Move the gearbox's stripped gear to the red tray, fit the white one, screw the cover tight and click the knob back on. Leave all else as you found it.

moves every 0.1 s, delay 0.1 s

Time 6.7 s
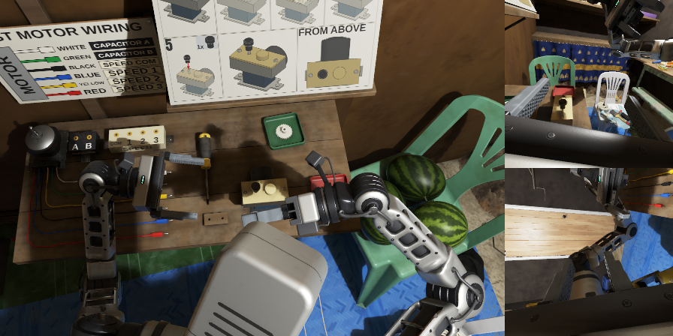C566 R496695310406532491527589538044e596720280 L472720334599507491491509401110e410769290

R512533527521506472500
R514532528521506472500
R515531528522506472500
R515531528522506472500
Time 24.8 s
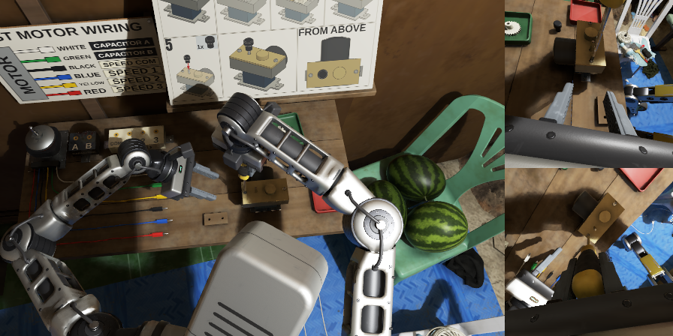C566 R495720346502600500585498447029e549681302 L477750347573568494492500400046e382729307

R500503501500447500500
R500503501500445500500
R500502500500444500500
R500502500500444500500
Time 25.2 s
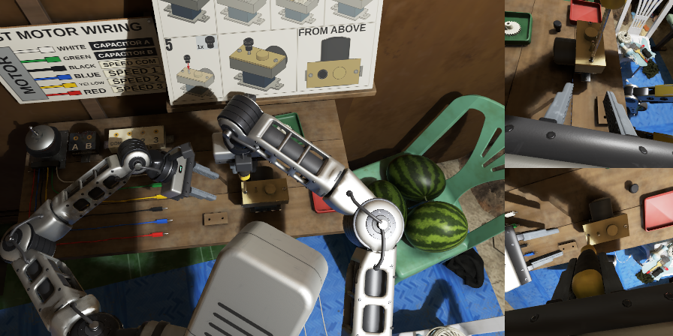C566 R495720346501600501599498517029e550683303 L477750347573568494492500400046e382729307

R500502501500444500500
R500502501500445500500
R500502500501445501500e505499499
R500502500501444501500
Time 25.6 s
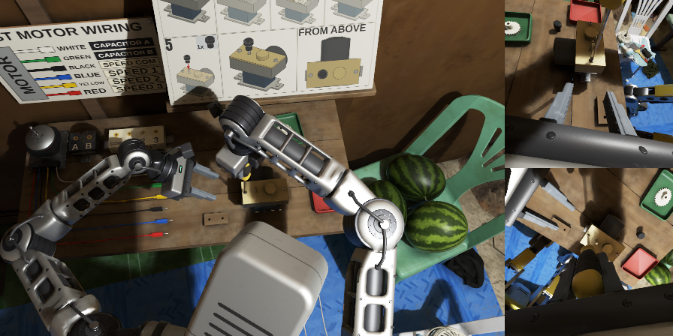C566 R495720346500600502553499585029e550684303 L477750347573568494492500400046e382729307

R499502500500444500500e502500499
R499502501500445500500
R499502500500445501500
R500502500500444501500
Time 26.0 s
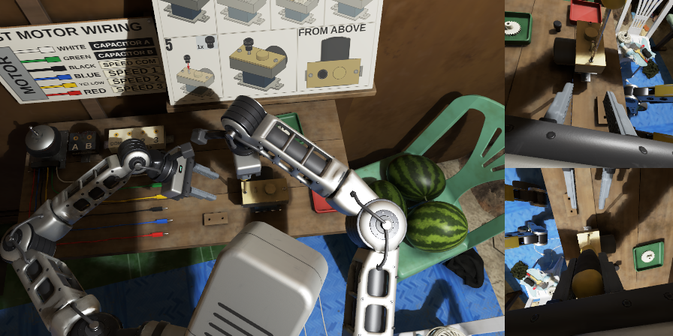C566 R495720346499600501473498596029e551684303 L477750347573568494492500400046e382729307

R499502500500444501500e501497499
R499502500500444501500
R499502500500444501500
R499502500499444500500e497502501
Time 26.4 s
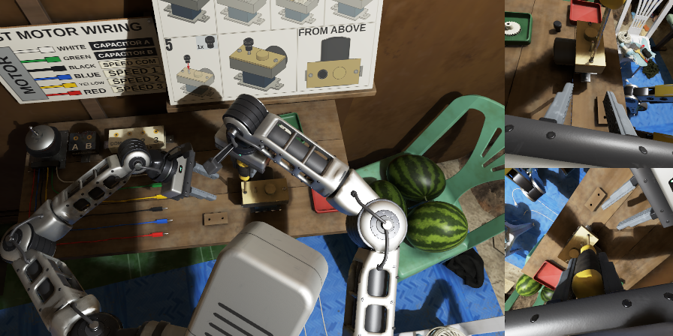C566 R495720346498600500411498545029e551684303 L477750347573568494492500400046e382729307

R499502500499445500500e497496499
R499502500499448500500
R499502500499467501500
hold
